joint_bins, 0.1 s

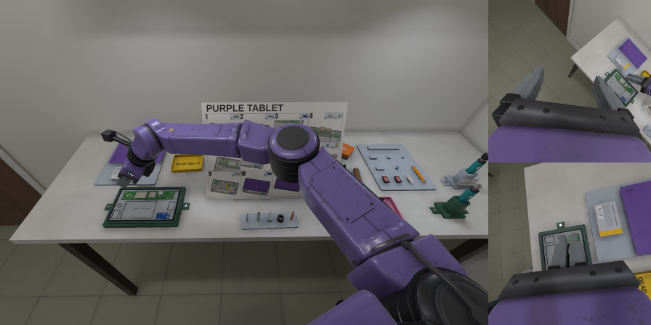R joints 93 7 76 59 100 50 -34, 650 103 97, 27 58 -77, 90 -43 0, 8. L joints 153 88 66 121 45 116 5, 461 411 352, 62 16 -77, 24 -97 0, 94. Torso joints 683. Base. Head -26 46. Camera 123 -34 601, 63 -30 -72, -43 -90 0

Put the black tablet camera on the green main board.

122 123 129 120 129 127 123 19 128 128 128 128 128 128 128 255 128 128 128 128 128 128
